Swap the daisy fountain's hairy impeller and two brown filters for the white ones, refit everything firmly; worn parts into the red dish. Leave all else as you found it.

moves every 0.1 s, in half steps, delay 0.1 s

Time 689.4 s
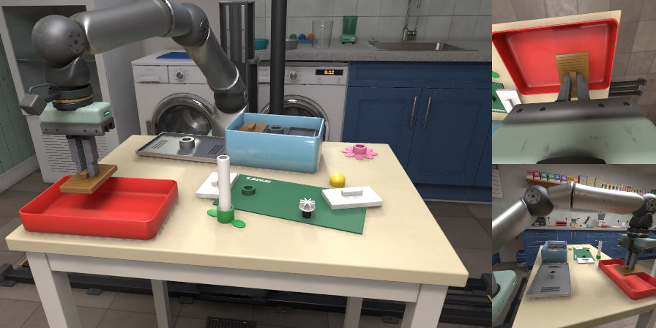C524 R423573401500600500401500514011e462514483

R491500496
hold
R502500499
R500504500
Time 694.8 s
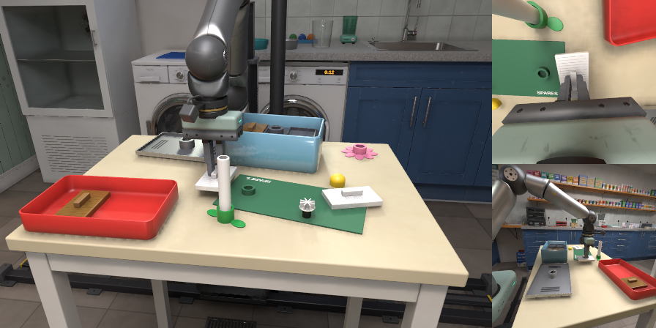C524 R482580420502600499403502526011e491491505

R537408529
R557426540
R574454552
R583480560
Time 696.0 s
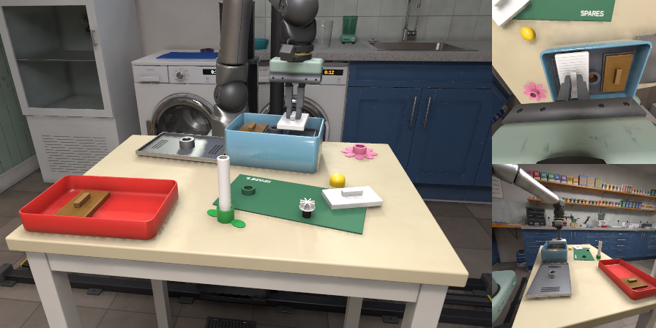C524 R527563453499600500404499527011e495480534

R507528504
R502508501
hold
hold
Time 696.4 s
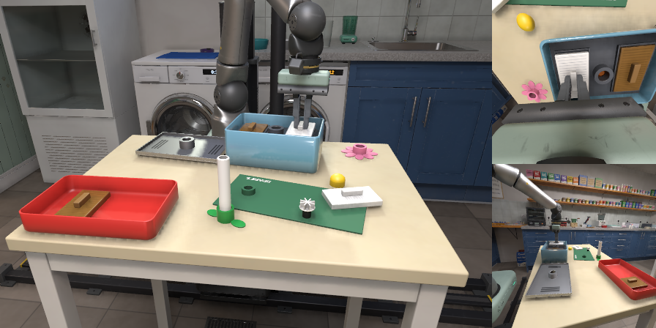C524 R530569455500600500404500527011e496480534

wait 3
R500504500
R500508500
R500510500
R499510498
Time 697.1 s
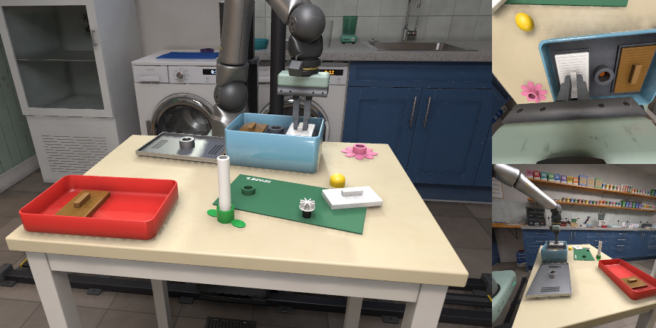C524 R530570455500600500404500527011e496480533

R499510498
R500510500
hold
hold
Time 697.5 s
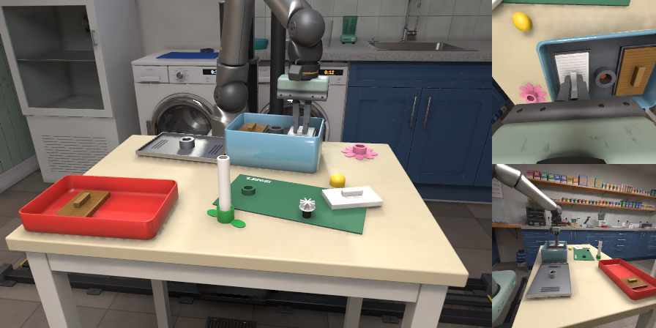C524 R530572455500600500404500527011e497480533

hold
R500502500500502500517
hold
R500502500500500500500
hold
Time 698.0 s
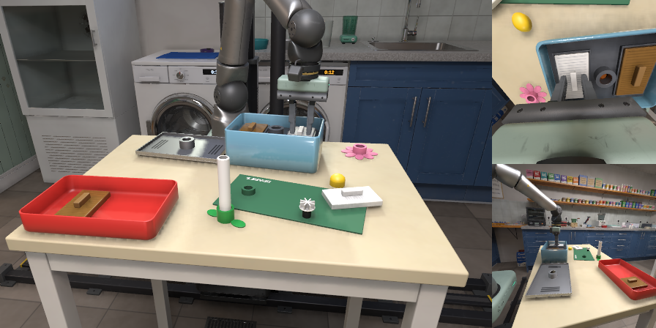C524 R530572455500600500404500528028e497480532

R500490500
R500472500
R488460503
R471456508
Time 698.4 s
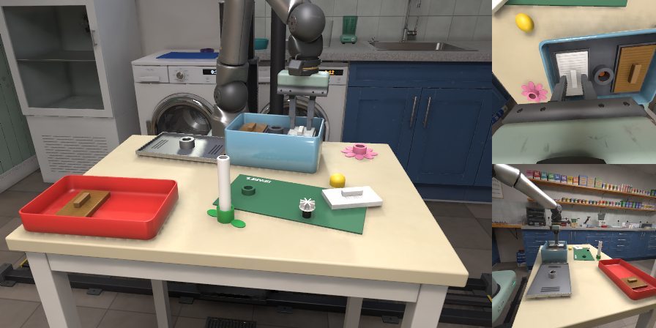C524 R530568455500600500404500527028e496480533

R448464514500500500503
R429480521
R418496525
R414504526
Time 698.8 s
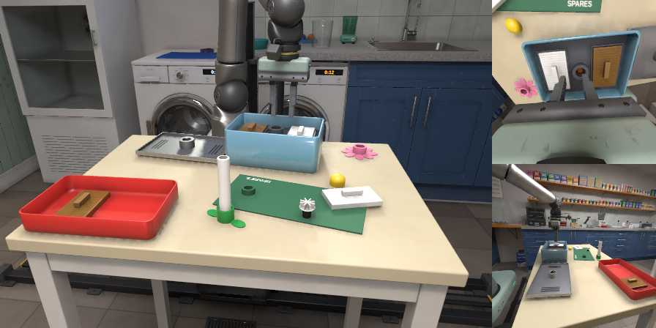C524 R517562459500600500404500528031e491478540

R425506521
R442504516
R466502511
R485500506
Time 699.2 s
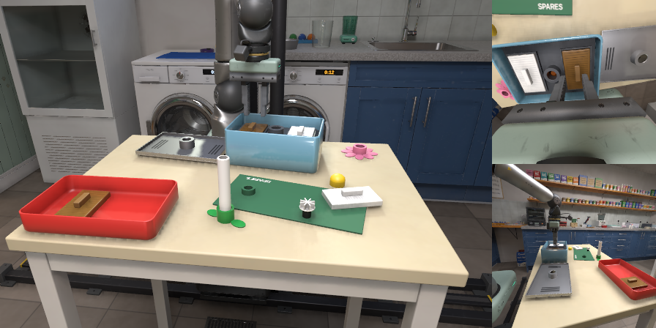C524 R502563463500600500404500527031e486477548

hold
hold
hold
R500520500
R500538500
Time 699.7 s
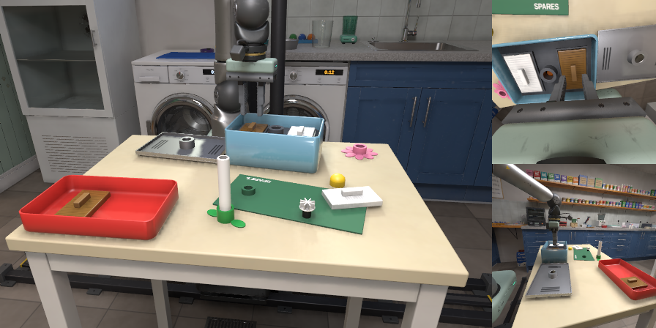C524 R501563463500600500404500527031e485477548

R499540498
R500534500
R500522500
hold
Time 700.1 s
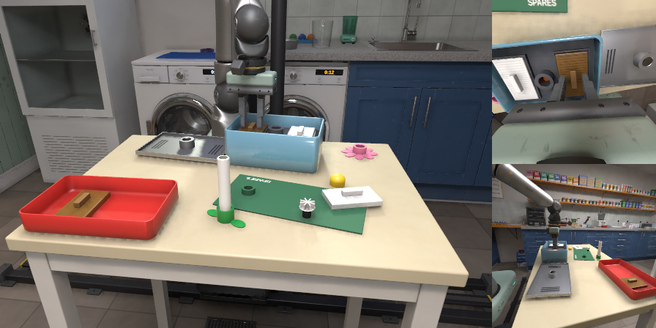C524 R501571463500600500404500527031e487477546

hold
R500498500500500500469
hold
hold
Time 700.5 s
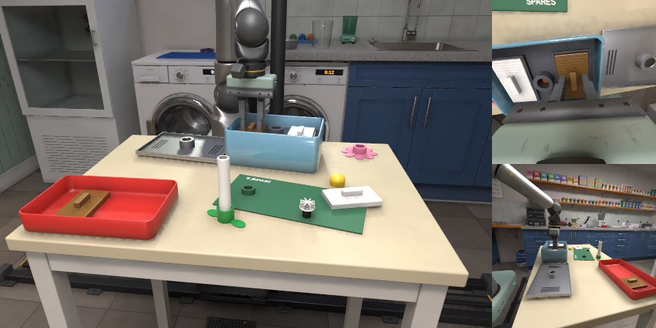C524 R501572463500600500404500527025e487477545

hold
hold
hold
R500478500
R499454498500498500500
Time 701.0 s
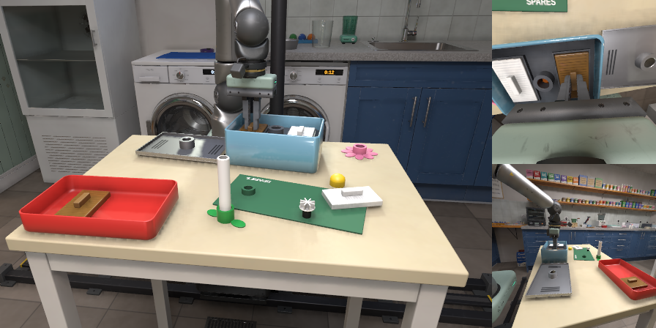C524 R501571463500600500404500527011e487477545

R492430488500496500500
R481420474500496500500
R465434456500496500500
R452460437500496500500
